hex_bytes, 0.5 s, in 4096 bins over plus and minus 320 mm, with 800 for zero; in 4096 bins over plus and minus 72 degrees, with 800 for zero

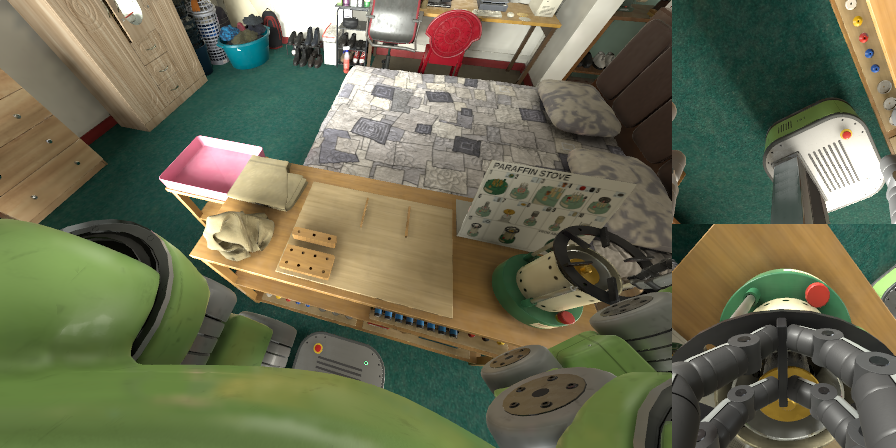R 697 497 147, 0 100 -1, -82 0 -57, 0, tips 19 -8 146, 18 7 146, -18 6 146, -18 -9 146. L -497 734 117, 0 100 0, 70 0 71, 126, tips 18 74 147, 18 -74 147, -18 -74 147, -18 74 147. Base. Camera 784, 0 85 53, 100 0 0

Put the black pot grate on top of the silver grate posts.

7F681986F7E97E67F0FF9800800800800800800800800800800800800800800800800800800000800800800800800800800800800800800800800800800
